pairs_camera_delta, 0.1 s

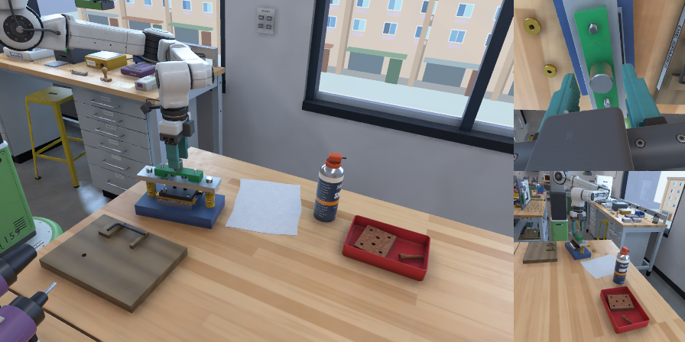R -213 -33 1001, -4 86 51, -22 49 -84, 49. Base. Camera 667, 4 -86 -51

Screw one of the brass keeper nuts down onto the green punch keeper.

position x=+16 y=-29 z=+11 rotation rx=+0.5 ry=-9.8 rz=-5.9 grip=-7 | base forward=+0 left=+0 turn_left=+0.0
